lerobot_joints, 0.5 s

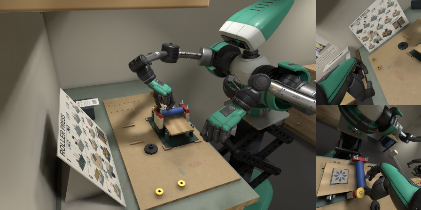R joints 111 20 -89 68 132 -100 -93, 501 -23 949, 0 0 -100, -84 55 0, 22, tips 12 33 123, 23 70 125, 6 70 125, -10 40 66, -22 39 59. L joints 146 91 -111 131 79 -78 41, 457 312 984, 1 0 -100, -100 0 -1, 12, tips 17 -28 107, 17 -66 108, 7 -43 74, -10 -40 66, -21 -39 59. Torso joints 164. Base. Camera 831 766 1415, -32 -82 -47, -93 36 1
{"right_j1.pos": 110.6, "right_j2.pos": 19.8, "right_j3.pos": -89.3, "right_j4.pos": 67.8, "right_j5.pos": 132.4, "right_j6.pos": -99.7, "right_j7.pos": -93.2, "right_grip.pos": 23, "right_thumb_x.pos": 12.3, "right_thumb_y.pos": 32.7, "right_thumb_z.pos": 122.6, "right_index_x.pos": 23.5, "right_index_y.pos": 69.6, "right_index_z.pos": 125.4, "right_middle_x.pos": 6.5, "right_middle_y.pos": 69.6, "right_middle_z.pos": 125.2, "right_ring_x.pos": -9.9, "right_ring_y.pos": 40.4, "right_ring_z.pos": 65.7, "right_little_x.pos": -21.5, "right_little_y.pos": 39.0, "right_little_z.pos": 59.2, "left_j1.pos": 145.7, "left_j2.pos": 91.1, "left_j3.pos": -111.1, "left_j4.pos": 131.0, "left_j5.pos": 79.1, "left_j6.pos": -78.0, "left_j7.pos": 41.3, "left_grip.pos": 13, "left_thumb_x.pos": 16.8, "left_thumb_y.pos": -27.5, "left_thumb_z.pos": 106.7, "left_index_x.pos": 17.5, "left_index_y.pos": -66.4, "left_index_z.pos": 108.3, "left_middle_x.pos": 6.5, "left_middle_y.pos": -43.2, "left_middle_z.pos": 74.0, "left_ring_x.pos": -9.8, "left_ring_y.pos": -40.2, "left_ring_z.pos": 66.1, "left_little_x.pos": -21.2, "left_little_y.pos": -38.7, "left_little_z.pos": 59.0, "t1.pos": 163.6, "forward.pos": 0.0, "left.pos": 0.0, "turn_left.pos": 0.0}

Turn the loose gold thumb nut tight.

{"right_j1.pos": 110.1, "right_j2.pos": 20.9, "right_j3.pos": -88.8, "right_j4.pos": 65.9, "right_j5.pos": 131.5, "right_j6.pos": -101.8, "right_j7.pos": -95.6, "right_grip.pos": 34, "right_thumb_x.pos": 13.9, "right_thumb_y.pos": 21.1, "right_thumb_z.pos": 124.7, "right_index_x.pos": 23.5, "right_index_y.pos": 69.6, "right_index_z.pos": 125.3, "right_middle_x.pos": 6.6, "right_middle_y.pos": 70.0, "right_middle_z.pos": 125.2, "right_ring_x.pos": -9.9, "right_ring_y.pos": 40.5, "right_ring_z.pos": 65.3, "right_little_x.pos": -21.3, "right_little_y.pos": 38.9, "right_little_z.pos": 59.1, "left_j1.pos": 145.8, "left_j2.pos": 91.0, "left_j3.pos": -111.0, "left_j4.pos": 131.1, "left_j5.pos": 79.1, "left_j6.pos": -78.1, "left_j7.pos": 41.5, "left_grip.pos": 13, "left_thumb_x.pos": 16.8, "left_thumb_y.pos": -27.6, "left_thumb_z.pos": 106.7, "left_index_x.pos": 17.4, "left_index_y.pos": -66.5, "left_index_z.pos": 108.2, "left_middle_x.pos": 6.5, "left_middle_y.pos": -43.2, "left_middle_z.pos": 74.2, "left_ring_x.pos": -9.9, "left_ring_y.pos": -40.3, "left_ring_z.pos": 65.3, "left_little_x.pos": -20.5, "left_little_y.pos": -38.8, "left_little_z.pos": 58.6, "t1.pos": 163.6, "forward.pos": 0.1, "left.pos": -0.2, "turn_left.pos": 0.0}
